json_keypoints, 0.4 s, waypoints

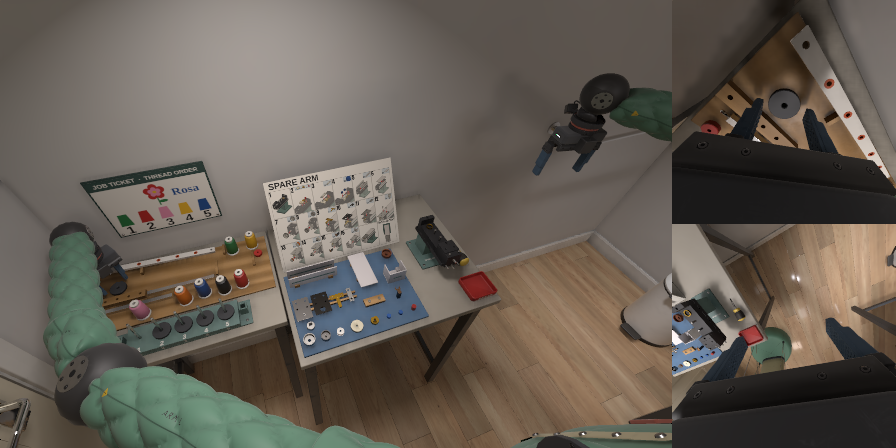R 753 -341 1190, 0 0 -100, 0 -100 0, 110. L 744 967 893, 0 0 -100, 75 -66 0, 56. Base. Camera 125 361 1722, 68 -9 -73, -13 -99 0
{"right": {"points": [753.6, -340.9, 1309.9, 753.5, -276.0, 1189.9, 753.5, -406.0, 1190.0]}, "left": {"points": [744.7, 966.6, 1012.5, 773.2, 941.4, 892.5, 715.8, 991.6, 892.6]}, "base": [0.0, 0.0, 0.000]}

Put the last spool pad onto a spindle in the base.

{"right": {"points": [755.1, -340.7, 1309.0, 754.9, -275.8, 1188.9, 754.9, -405.8, 1189.0]}, "left": {"points": [744.5, 965.8, 991.4, 773.6, 940.4, 871.6, 716.6, 991.1, 871.3]}}
